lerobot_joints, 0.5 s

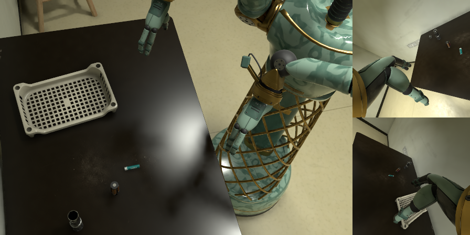R joints 153 -1 -84 129 -107 70 56, 244 -373 289, 0 0 -100, 100 0 0, 81, tips 13 -10 103, 18 89 104, 3 90 105. L joints 130 -2 76 100 91 75 -79, 367 -64 287, 0 0 -100, -100 0 0, 81, tips 13 10 103, 18 -89 104, 3 -89 105. Torso joints 648. Camera 872 -26 1172, -45 -18 -87, -51 86 9
{"right_j1.pos": 152.6, "right_j2.pos": -1.3, "right_j3.pos": -83.8, "right_j4.pos": 129.5, "right_j5.pos": -107.0, "right_j6.pos": 70.0, "right_j7.pos": 56.2, "right_grip.pos": 100, "right_thumb_x.pos": 12.6, "right_thumb_y.pos": -10.3, "right_thumb_z.pos": 103.3, "right_index_x.pos": 17.8, "right_index_y.pos": 89.0, "right_index_z.pos": 104.3, "right_middle_x.pos": 3.4, "right_middle_y.pos": 89.6, "right_middle_z.pos": 105.3, "left_j1.pos": 130.4, "left_j2.pos": -1.7, "left_j3.pos": 75.9, "left_j4.pos": 99.8, "left_j5.pos": 90.8, "left_j6.pos": 75.4, "left_j7.pos": -78.9, "left_grip.pos": 100, "left_thumb_x.pos": 12.7, "left_thumb_y.pos": 10.3, "left_thumb_z.pos": 103.3, "left_index_x.pos": 17.8, "left_index_y.pos": -89.0, "left_index_z.pos": 104.3, "left_middle_x.pos": 3.5, "left_middle_y.pos": -89.5, "left_middle_z.pos": 105.3, "t1.pos": 648.4}

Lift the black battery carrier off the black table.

{"right_j1.pos": 152.9, "right_j2.pos": -1.6, "right_j3.pos": -84.1, "right_j4.pos": 128.7, "right_j5.pos": -107.8, "right_j6.pos": 70.5, "right_j7.pos": 57.4, "right_grip.pos": 100, "right_thumb_x.pos": 12.6, "right_thumb_y.pos": -10.3, "right_thumb_z.pos": 103.3, "right_index_x.pos": 17.8, "right_index_y.pos": 89.0, "right_index_z.pos": 104.3, "right_middle_x.pos": 3.4, "right_middle_y.pos": 89.6, "right_middle_z.pos": 105.3, "left_j1.pos": 130.7, "left_j2.pos": -1.8, "left_j3.pos": 76.4, "left_j4.pos": 99.0, "left_j5.pos": 91.5, "left_j6.pos": 76.0, "left_j7.pos": -79.9, "left_grip.pos": 100, "left_thumb_x.pos": 12.7, "left_thumb_y.pos": 10.3, "left_thumb_z.pos": 103.3, "left_index_x.pos": 17.8, "left_index_y.pos": -89.0, "left_index_z.pos": 104.3, "left_middle_x.pos": 3.5, "left_middle_y.pos": -89.5, "left_middle_z.pos": 105.3, "t1.pos": 626.5}
